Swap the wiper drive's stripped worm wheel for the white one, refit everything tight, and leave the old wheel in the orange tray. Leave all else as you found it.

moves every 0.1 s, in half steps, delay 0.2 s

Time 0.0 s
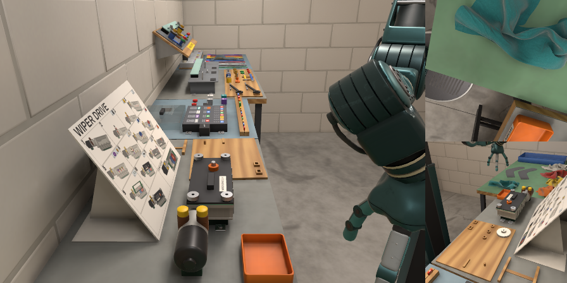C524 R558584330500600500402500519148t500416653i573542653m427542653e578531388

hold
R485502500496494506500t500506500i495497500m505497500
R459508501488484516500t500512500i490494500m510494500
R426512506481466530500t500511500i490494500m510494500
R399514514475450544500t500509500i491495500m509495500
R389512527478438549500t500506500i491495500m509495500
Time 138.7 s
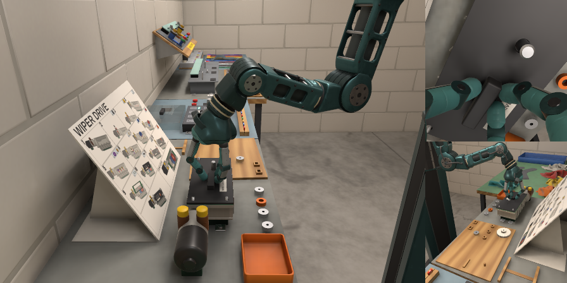C524 R500596418500600500600500498015t500474652i510506653m490506653e578552440

Ri495497500
Rt500511496i487493492m514492492
Rt500522490i476486479m526485480
Rt500530484i468482468m533481470
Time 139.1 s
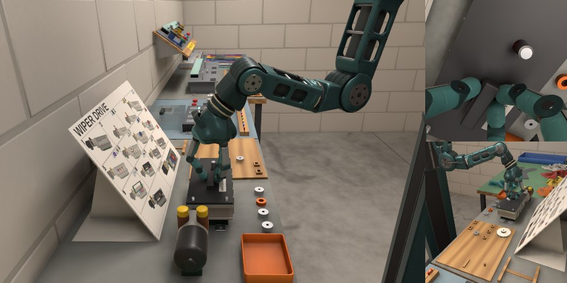C524 R500596419500600500600500498011t500475652i506503653m492505652e578552440

Rt500528485m531482472
Ri469482470
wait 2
R499482498
R499466498
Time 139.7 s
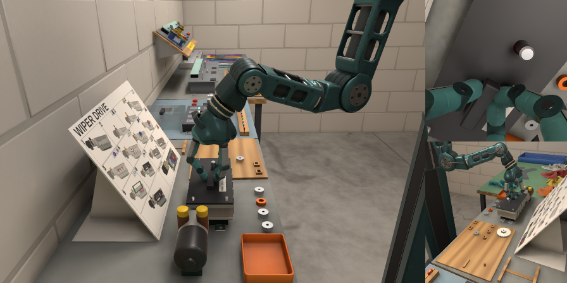C524 R500596419500600500600500498007t500477651i505503651m495503650e578552440

R497454499
R500454504500504500500
R503466540500522500500
R505480581502542499500
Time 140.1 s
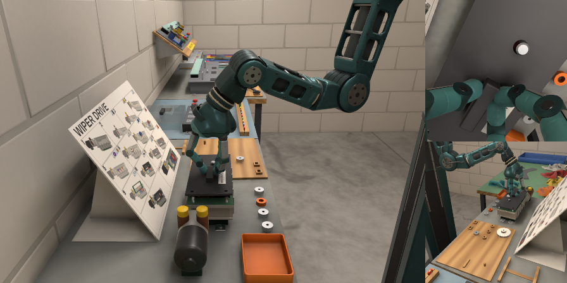C524 R499589419500600499600500497007t500477651i505503651m495503650e576551439

R507490606502554499500
R509496614500560500500
R508500617500562500500
R508500617502562499500
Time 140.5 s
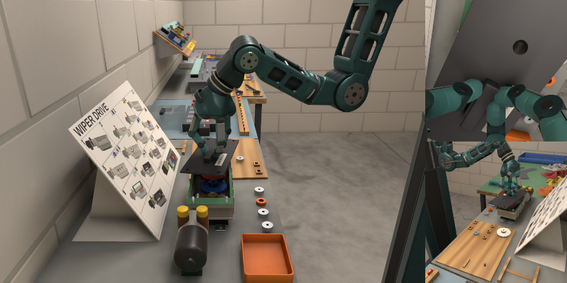C524 R501585436500600500594500466007t500477651i505503651m495503650e578552443

R507500615502562499500
R507498615502562499500
R507498615502562499500
R508498617503562501500
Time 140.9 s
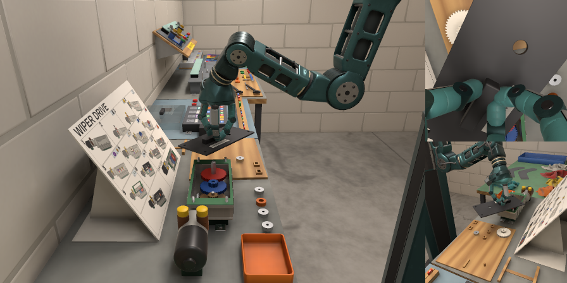C524 R503585461500600499569499427007t500477651i505503651m495503650e576551447

R508500617502562499500
R506506613502560499500
R505530601502554499500
R505556581502544499500
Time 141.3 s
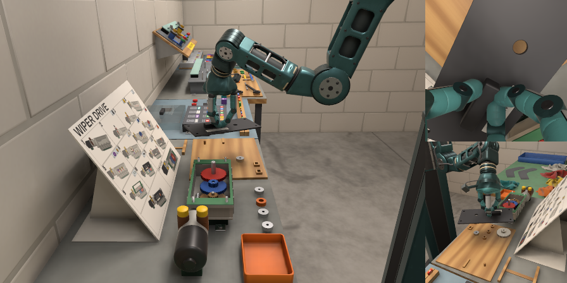C524 R504585483500600499534499406007t500477651i505503651m495503650e571550452

R503576547502526499500
R500586515
R500586500
R501578497
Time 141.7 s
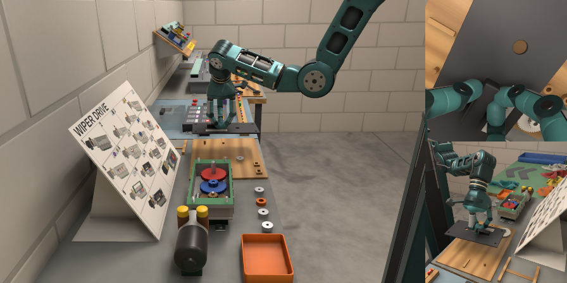C524 R505599501500600499502499400007t500477651i505503651m495503650e566548458

R499558498503500501500
R499536498
R499516498
hold
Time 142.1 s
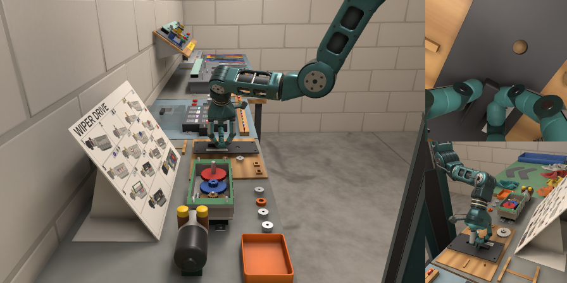C524 R506613501500600500502500400007t500477651i505503651m495503650e566548458

hold
R500500500t500521490i475486479m524486481
Rt500508497i491495494m509495495
Rt500499500i501500500m499500500
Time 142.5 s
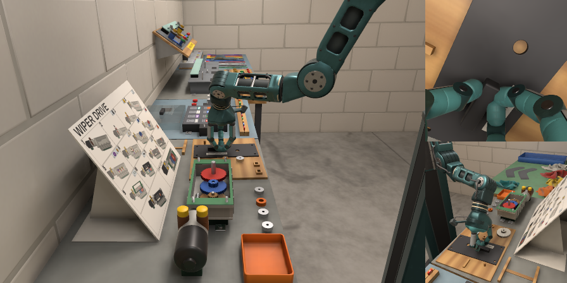C524 R505615501500600500502500400007t500476651i505503651m494503650e566548457

Rt500499500
Rt500499500i501501500m499501500
Rt500499499i501501499m499501499
Rt500495500i505503500m494503500
Rt500494500i512507500m489507501
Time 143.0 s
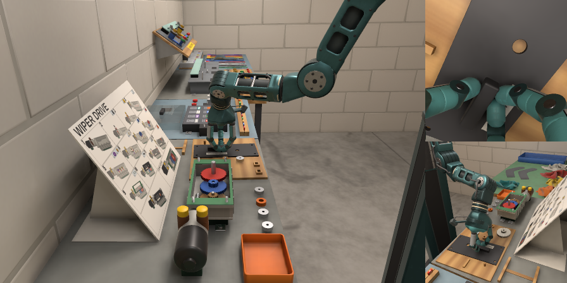C524 R505615501500600500502500400012t500474652i507504652m492504651e566548457

Rt500494501i513507501m489507502
Rt500495501
R500496500t500500501m495503501
R500476500t500504500
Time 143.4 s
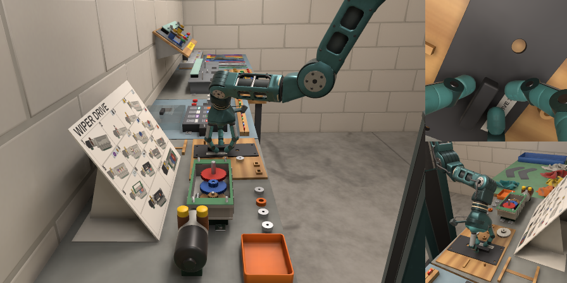C524 R505615501500600500502500400032t500468652i518510652m482510652e566548457

R500450500t500505500
R499418498t500505500
R500396491t500505500
R497402460499496498500t500507497i491495496m510494496
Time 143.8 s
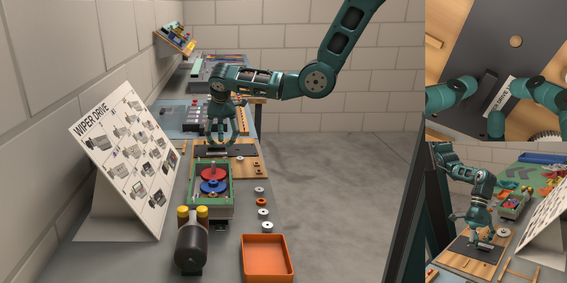C524 R505607501500600500502500400035t500471652i521512652m479512652e567548457

R493426424499492498500t500518492i476486487m524486487
R489460396499490498500t500500501i502501501m498501501
R489488380499490498500
R489500376499490498500
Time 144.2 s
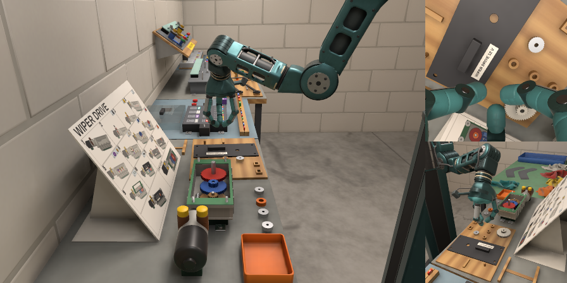C524 R504589490500600501506501400005t500484648i507504646m493504646e567548455

R487500377498490501500t500497501
R487500377498490501500
R490502378497490499500
R488502379497490499500
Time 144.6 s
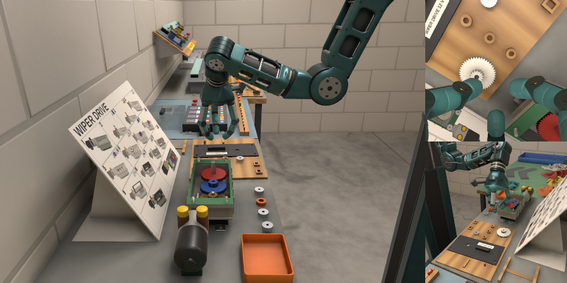C524 R502588463500600501514501401031t500476653i521512652m479512653e568549446

R488506383500492500500
R492526412500494500500
R494546448497496499500
R497546477
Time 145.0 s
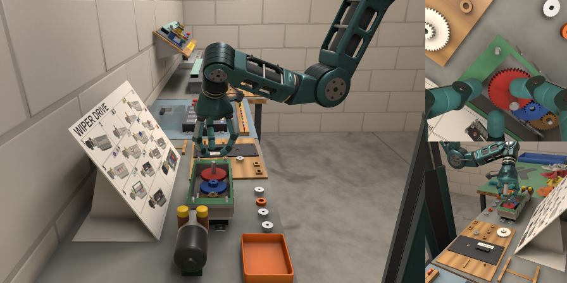C524 R499589437500600501520501402032t500476652i521512653m479512653e565548438

R500534496498498501500
R501518502
hold
R500500500
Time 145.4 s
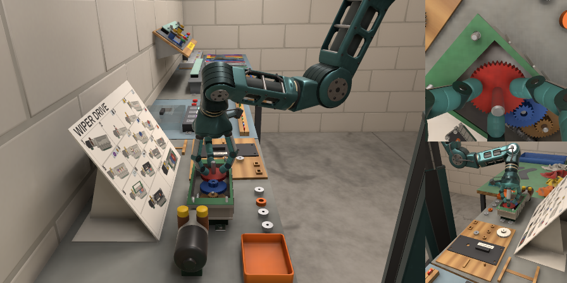C524 R499598433500600500522500402032t500476652i521512653m479512653e565547436

hold
R500500500t500503500i497499500m503498500
Rt500505500i496497500m505497500
Rt500505500i495497500
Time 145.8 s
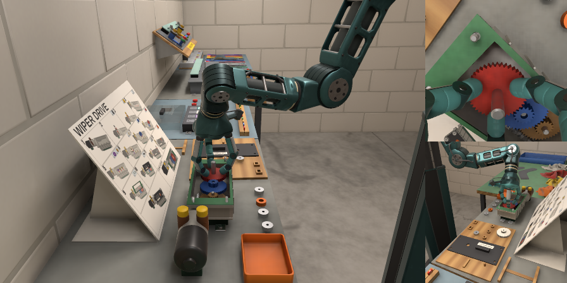C524 R499598433500600500522500402032t500476652i521512653m479512653e565548436

Rt500505500i495497500m505497500
Rt500505500i495497500m505497500
Rt500505500i495497500m505497500
Rt500505500i495497500m505497500
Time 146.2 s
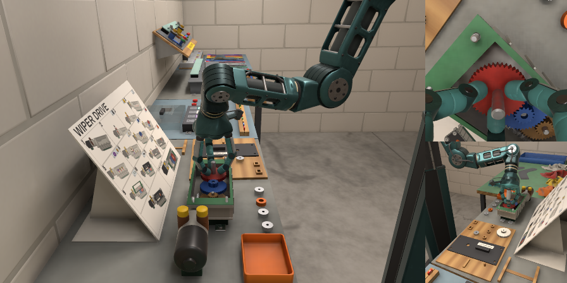C524 R499598433500600500522500402019t500482652i516509653m485509653e565548436

Rt500505500i495497500m505497500
Rt500505500i499499499m501499499
Rt500501500i498499499m503498499
Rt500505497i491495495m509495495
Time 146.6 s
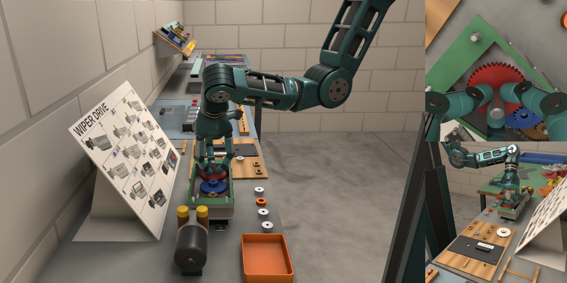C524 R499598433500600500522500402009t500488653i512507654m489507654e565548436

Rt500509494i485491491m515491491
R500496500t500513492i481489488m519489488
R500472500t500512494i482490489
R503448507m518490489
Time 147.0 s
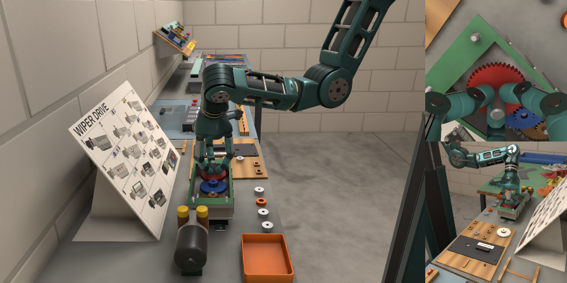C524 R499598433500600500522500402006t500489652i511506652m490506653e565548436

R521444537
R540452572
R554472597
R560492607
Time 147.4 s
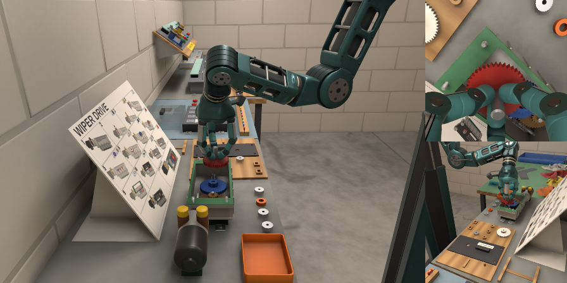C524 R503587440500600500522500402006t500490652i510506652m490506653e568549439

R561506609
R558516601
R545548576502498499500
R527580547
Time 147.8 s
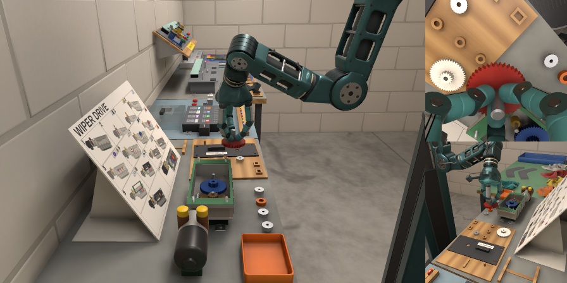C524 R514587461500600499522499402006t500490652i510506652m490506653e578552444

R512594523
R502588505
R500564500
R499540498
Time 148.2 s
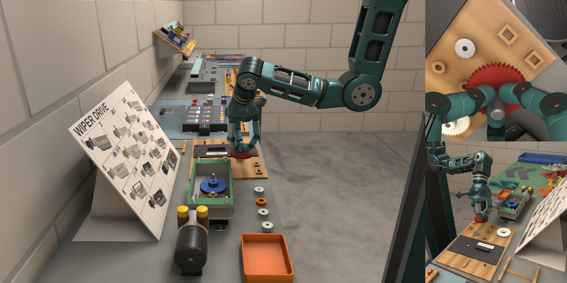C524 R520606470501600500523500403006t500490652i510506652m490506653e589553446

R500518500
R500506500
hold
hold
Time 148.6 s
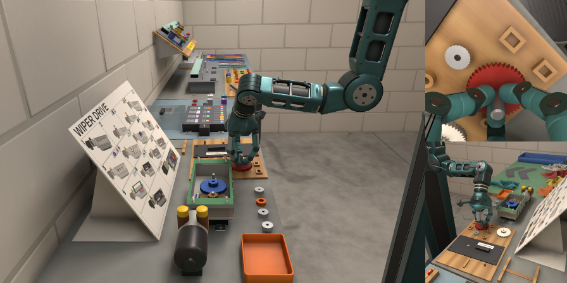C524 R519611470500600500523500403006t500490652i510506652m490506653e589553446

Rt500506497i491495495m509495495
Rt500499500i499500500m501500500
Ri501500500m499500500
Rt500499500i501501500m499501500
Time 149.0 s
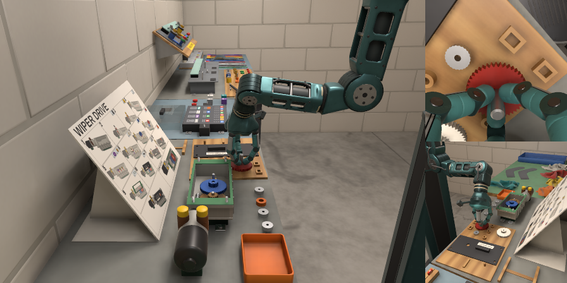C524 R520611470500600500523500403007t500489652i511506653m490506653e589553446

Rt500498499i502501499m498501499
Rt500497500
Rt500491500i507504500m492504500
Rt500490500i508505500m491505500
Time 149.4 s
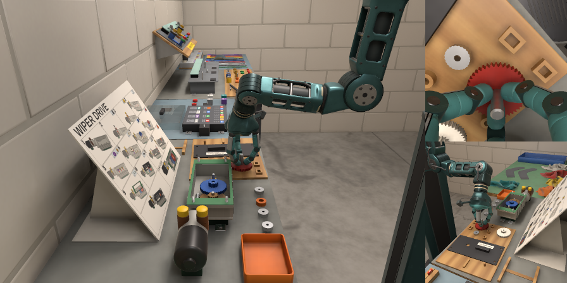C524 R520611470500600500523500403012t500487652i513507652m488507653e589553446

Rt500492500
hold
hold
hold
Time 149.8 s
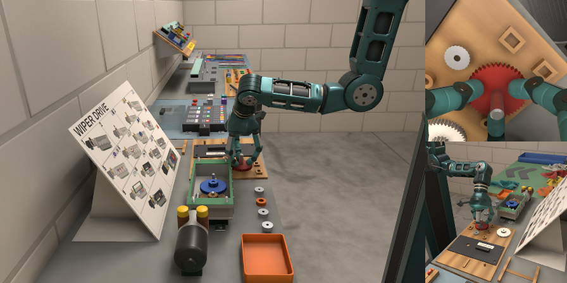C524 R520611470500600500523500403032t500476652i521512652m479512652e589553446

R500486500
R500462500
R497436493500496500500
R492410482500490500500
R481416458500474500500
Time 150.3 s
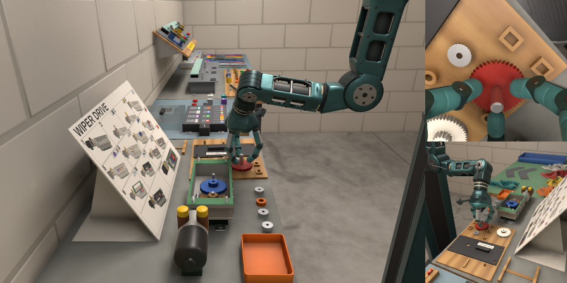C524 R520608470500600500523500403032t500476652i521512652m479512653e589553446

R469448429500456500500
R460478408499444498500
R457494403499440498500
R457500403498438501500
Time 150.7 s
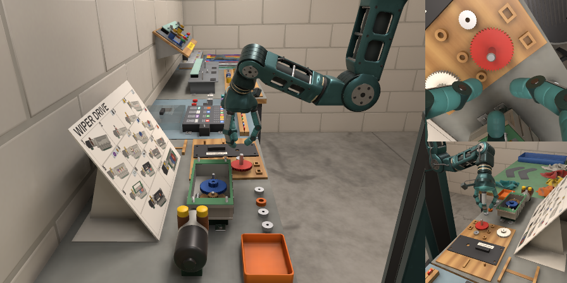C524 R516592461500600501541501409032t500476652i521512652m479512653e586553445

R457500403498438501500
R457502403498440501500
R455502404498440501500
R465516419498450501500
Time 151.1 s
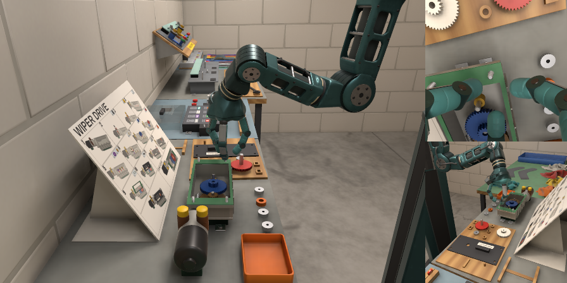C524 R506591440500600501577500436032t500476652i521512652m479512653e582552442

R477540447498466501500
R488550473498482501500
R496542491
R500526500
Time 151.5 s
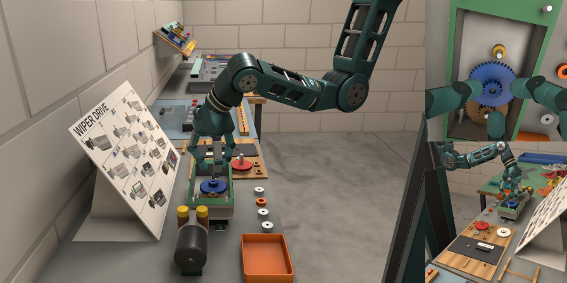C524 R499595423500600501595500468032t500476652i521512652m479512653e576551439

hold
hold
hold
Rt500502500i498499500m502499500
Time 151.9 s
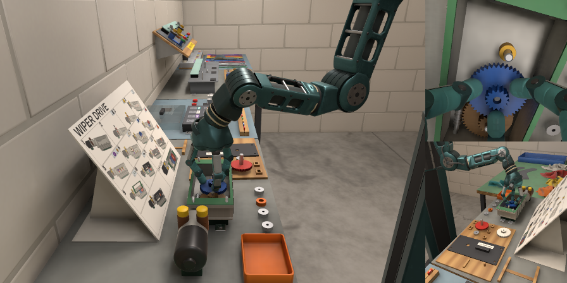C524 R498601422500600500595500470032t500476652i521512652m479512652e577551439

Rt500504500i496498500m504497500
hold
Rt500504500i496498500m504497500
Rt500504500i496498500m504497500
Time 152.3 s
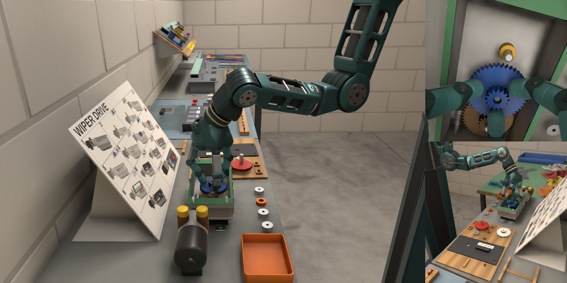C524 R498601422500600500595500470027t500478652i519511652m481511653e577551439

Rt500504500i496498500m504497500
Rt500504500i496498500m505497500
Rt500504501i500500499m501500500
Rt500501499i497498498m503498498
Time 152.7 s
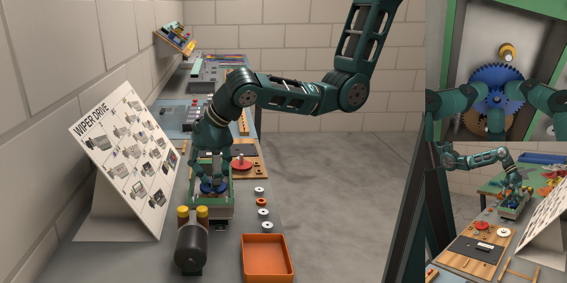C524 R498601422500600500595500470019t500483652i516509653m485509653e577551439

Rt500505497i491495495m508495495
Rt500508495i486492493m514492492
Rt500510495i486492493m515492492
R500496500
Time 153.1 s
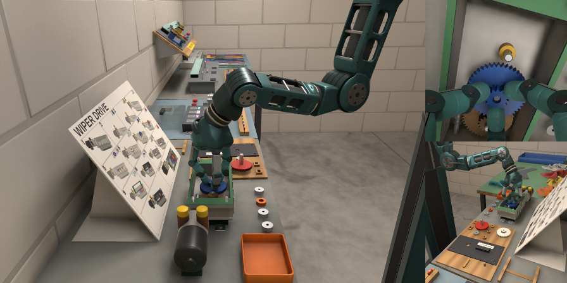C524 R498601422500600500595500470016t500484652i515508652m486508652e577551439

R500474500
R501450506
R509444540500508500500
R516450576499514498500
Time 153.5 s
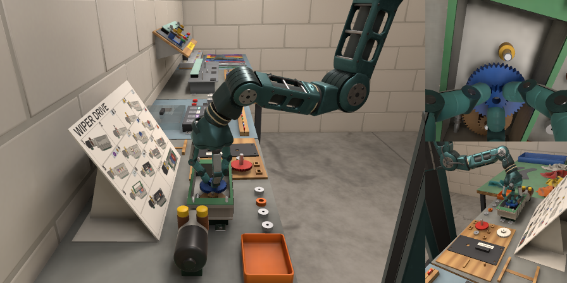C524 R498597422500600500595500470015t500485652i514508652m486508652e576551439

R524470603499520498500
R525490616500522500500
R526500619500522500500
R526500619502522499500
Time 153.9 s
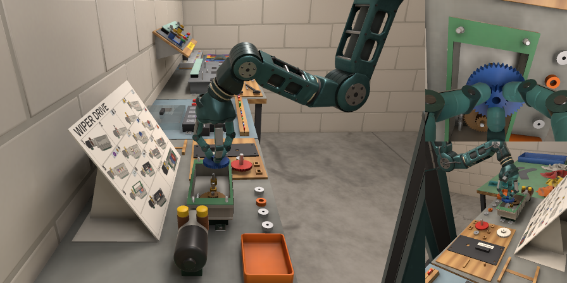C524 R501589436500600500592500461015t500485652i514508652m486508652e579552442

R526500619502522499500
R526502618502524499500
R526500618502524499500
R526500619503522501500
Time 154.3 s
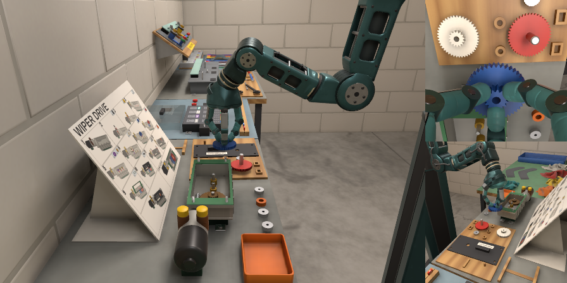C524 R507589462500600499584499447015t500485652i514508652m486508652e584553446

R525500620503522501500
R526500619502522499500
R526498619502524499500
R526500619502524499500
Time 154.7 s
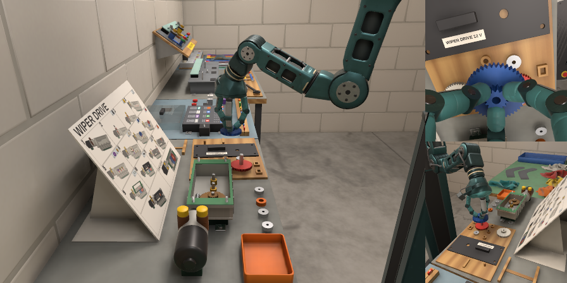C524 R513589488500600499574500433015t500485652i514508652m486508652e584553450

R524506618502522499500
R522520610502520499500
R517550582503516501500
R511580550503510501500
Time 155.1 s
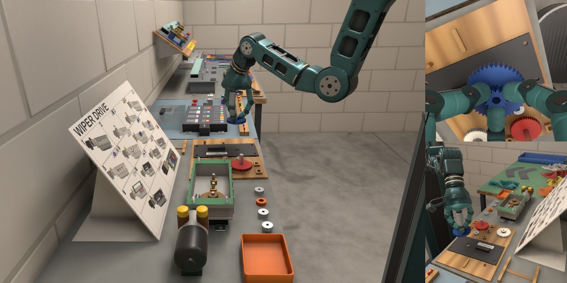C524 R519590514500600499561499421015t500485652i514508652m486508652e578551459

R504590520
R501584502
R498564496
R498540496500500500500
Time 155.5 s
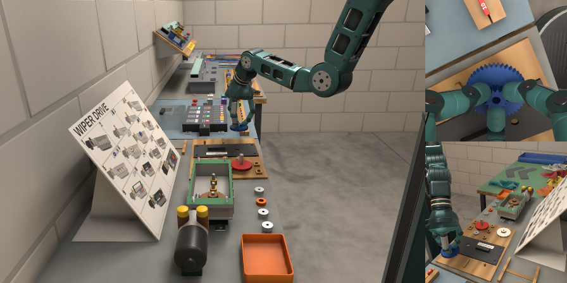C524 R522604527500600500554500416015t500485652i514508652m486508652e577550464

R499518498
hold
hold
hold
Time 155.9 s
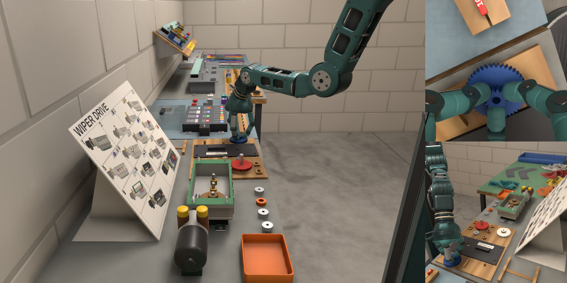C524 R522614526500600500555500416015t500485652i514508652m486508652e577550464

hold
Rt500505498i493496497m507496497
Rt500499500i499500500m501500500
Ri501500500m499500500
Rt500499500i501501500m499501500
Rt500498500i502501500m498501500
Rt500497500i502501500m498501500
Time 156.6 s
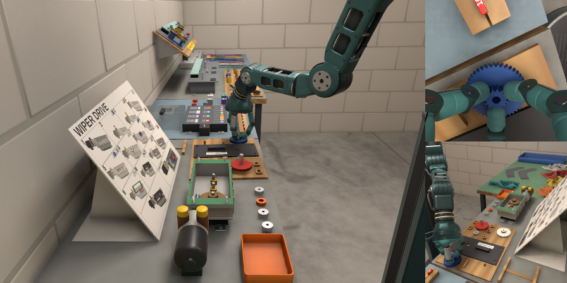C524 R522614526500600500555500416018t500483652i515509653m485509653e577550464

Rt500497500i503502500m497502500
Rm497502500
Ri503502500m497502500
hold
R500486500
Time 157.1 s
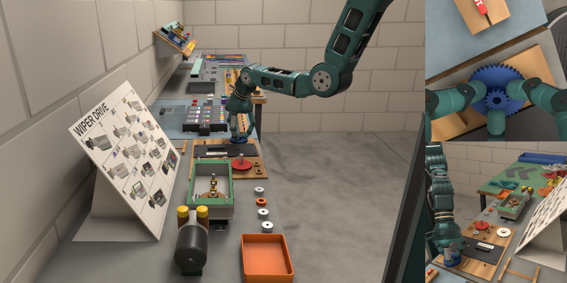C524 R522614526500600500555500416024t500480652i518510652m482510652e577550464

R500460500500502500500i499500500m501500500
R498428496t500499500m501500500
R496398486500498500500i499500500
R491404456500490500500t500499500m499500500
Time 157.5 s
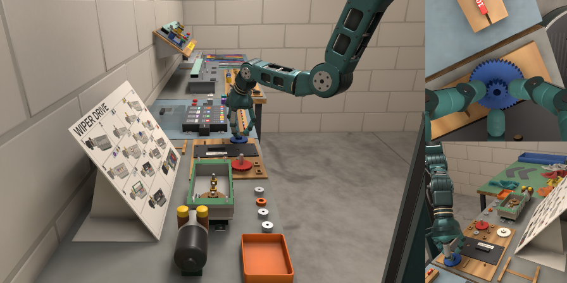C524 R522608526500600500554500416026t500480652i519511652m481511652e577550464

R483436416500478500500
R478470385499470498500t500499500
R475490373499466498500
R474500372497466499500
